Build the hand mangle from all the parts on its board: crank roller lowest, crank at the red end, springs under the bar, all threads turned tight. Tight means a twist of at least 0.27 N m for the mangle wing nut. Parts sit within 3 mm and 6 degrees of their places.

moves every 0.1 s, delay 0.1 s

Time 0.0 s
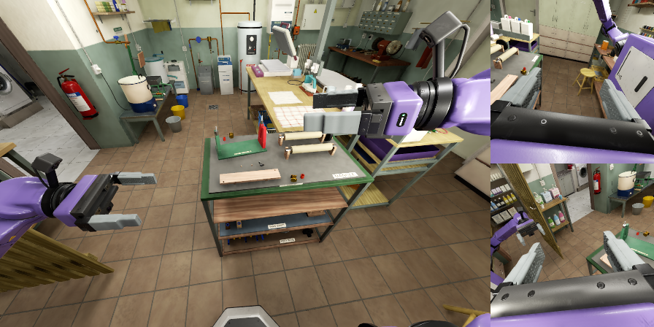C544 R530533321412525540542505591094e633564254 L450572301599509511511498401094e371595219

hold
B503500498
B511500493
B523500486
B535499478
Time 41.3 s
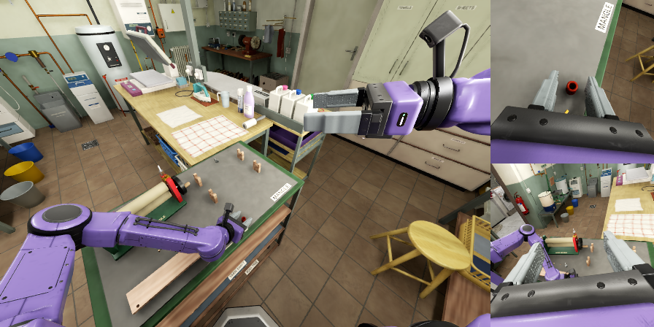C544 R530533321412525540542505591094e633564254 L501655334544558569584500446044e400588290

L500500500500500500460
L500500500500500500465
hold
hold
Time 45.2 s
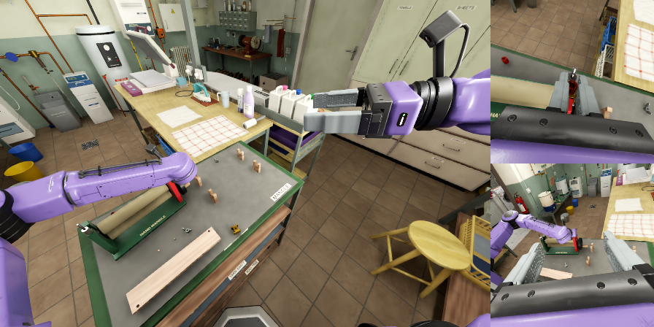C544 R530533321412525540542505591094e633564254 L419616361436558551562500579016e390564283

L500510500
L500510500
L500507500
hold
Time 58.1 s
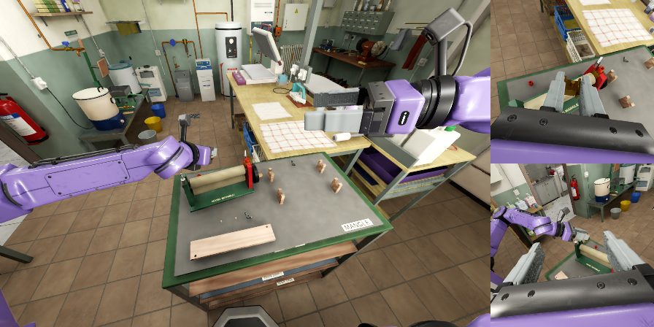C544 R530533321412525540542505591094e633564254 L466586360516557581598500481026e384554272

L446501497500474500500e491499488
L452519497499475500500
L460540498499475501500
L469555498499477501500
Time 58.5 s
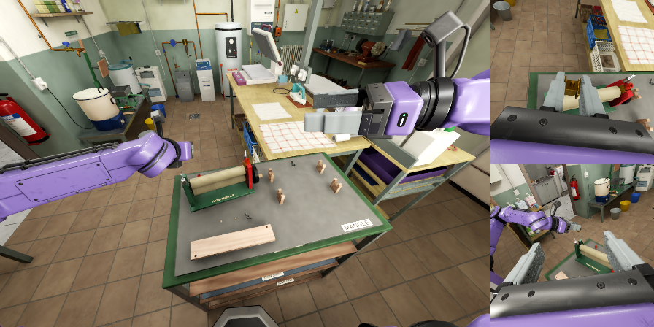C544 R530533321412525540542505591094e634564254 L448588359492557582599499511026e382555269

L479563498500480501500
L487562498500484500500
L494549498500489500500
L497534498500493500500
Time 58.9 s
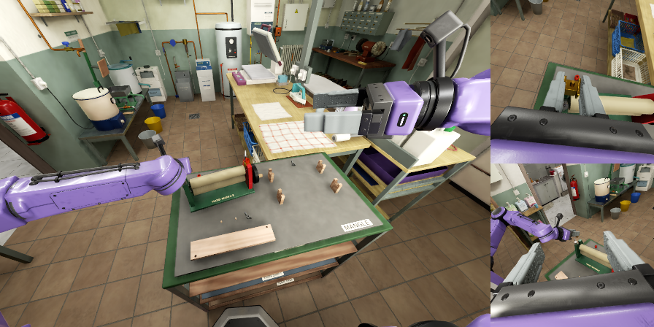C544 R530533321412525540542505591094e633564254 L440607358473557577595500533026e385558274

L499519498
hold
hold
hold
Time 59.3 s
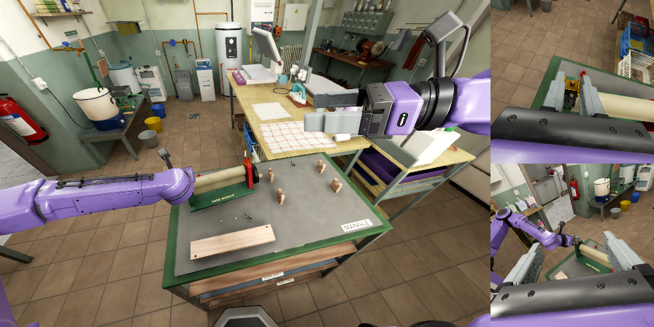C544 R530533321412525540542505591094e633564254 L440614358470557576593500537026e386559276

hold
L500502501
L499505502
L499507502
L499509501
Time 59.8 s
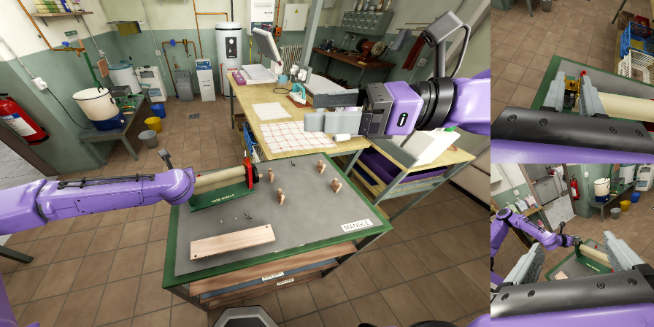C544 R530533321412525540542505591094e633564254 L440615358470557576593500537026e386560277

L500508500
L500508499
L500506500
L500505500
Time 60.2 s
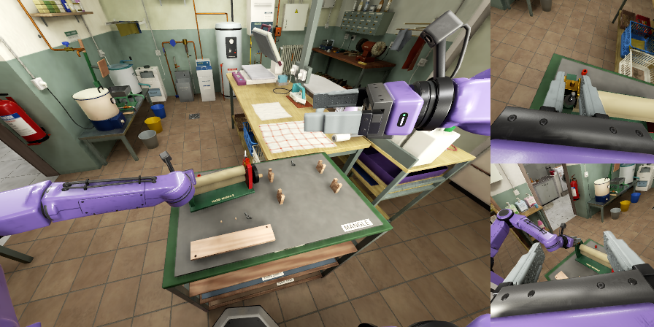C544 R530533321412525540542505591094e633564254 L440618359470557576593500537026e386561277

hold
hold
hold
hold
